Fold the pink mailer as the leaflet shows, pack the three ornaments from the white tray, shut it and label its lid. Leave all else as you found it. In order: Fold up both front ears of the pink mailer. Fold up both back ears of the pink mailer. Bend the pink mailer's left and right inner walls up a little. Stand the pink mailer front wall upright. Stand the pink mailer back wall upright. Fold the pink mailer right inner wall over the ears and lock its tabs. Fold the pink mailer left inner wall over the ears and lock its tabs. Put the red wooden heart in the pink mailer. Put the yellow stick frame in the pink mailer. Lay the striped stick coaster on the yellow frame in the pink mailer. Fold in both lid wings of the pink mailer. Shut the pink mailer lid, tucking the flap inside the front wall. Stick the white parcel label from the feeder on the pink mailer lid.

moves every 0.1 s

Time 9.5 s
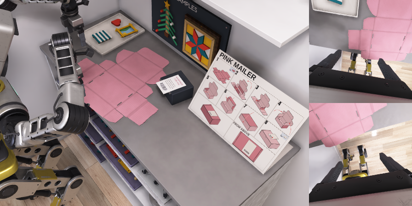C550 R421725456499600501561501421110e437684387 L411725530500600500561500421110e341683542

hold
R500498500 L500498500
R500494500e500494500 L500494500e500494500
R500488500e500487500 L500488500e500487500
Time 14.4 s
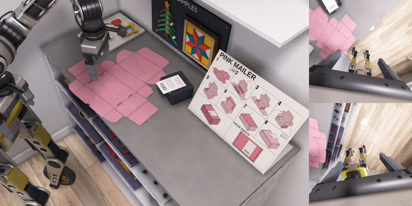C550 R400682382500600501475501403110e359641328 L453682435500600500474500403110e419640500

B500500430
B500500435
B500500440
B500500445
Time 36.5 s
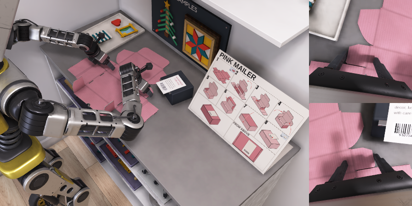C550 R485776496526591533573504432081e476720407 L438776540531591529573496432081e350718535

R495488505501500501500 L506488495
R493480507503500503500 L507480493497500497500
R490476509504499504489 L509476490496501495489
R485475512506499506500 L513475486494501494500
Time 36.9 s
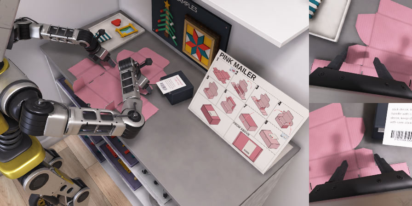C550 R485768497526590534572505431072e477718407 L439768540532590528574495433073e350716536

R479479517508498509478 L519478481492502492477
R478489517509498511500e500500502 L520489480490501490500
R479503518509499513479 L520503480488501489479
R483513514509500513500 L516513485488501489500
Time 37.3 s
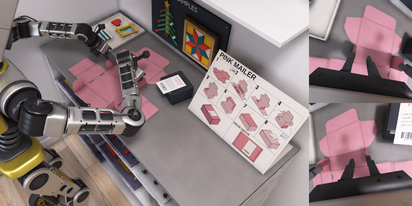C550 R477759504514588546572523434029e477717408 L446760532544588518571477434029e351715536

R487519511509500512491 L512519488489500490491e493513496
R489522510508500510500 L511522490491500492500
R488517511507500508500 L512517490493500493500
R491519507 L508519492496500495500
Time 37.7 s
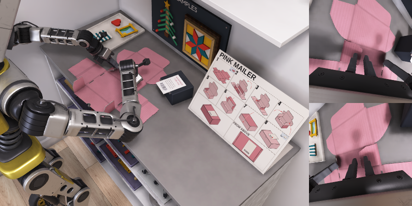C550 R472768509502583556567540438020e474724406 L451768527555583506568460438020e350721533

R496518504 L505518495
R498512502 L502511498
R500502500 L500502500500500501500
R502490498497500497500 L498491502503500504500
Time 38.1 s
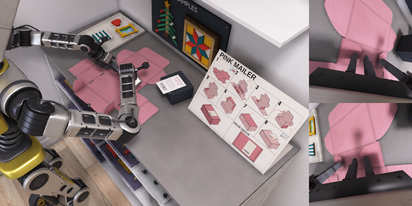C550 R471772510501582557567542438020e472726407 L453772526557582505567458438020e350724532

R506478495493500493500 L494479505506500507500
R511472490491500490500 L489472510509500510500
R515474486490500489510 L485473514510500511510
R517475485490500489500 L484475515511500512500
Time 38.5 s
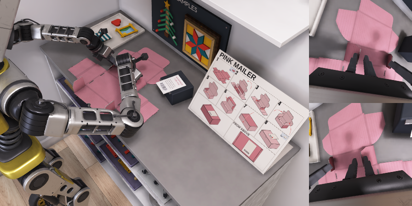C550 R475762505513588546571524434024e476719409 L448762530545588516571475434028e353717535

R515477483490500489523 L481478514510500512520e503478508
R509486469492500493500e510485486 L469485506506500508500
R503495455495500498518 L455494499502500505517
R500498449496500500500 L449499495500500504500
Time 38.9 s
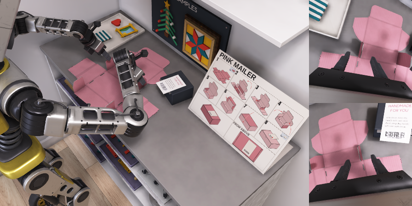C550 R479755492522591535573509432065e480713402 L434755533533591525573492432065e346710539

R500501449496500500513 L449501495499500503514
R504506450497500500500 L450506499499500503500
R508512453498500500500 L452512503500500503500
R512520463498499501500 L462520509
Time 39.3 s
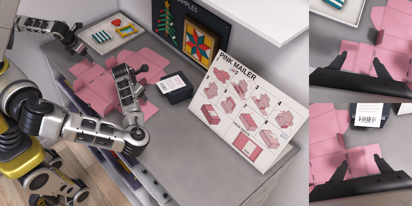C550 R480757470523592531573505432078e481711382 L412757533529592525574495432079e327709540

R516526475 L474526514
R513521486 L485521512499500501500
R507511493 L492511506
R503504497 L497504502
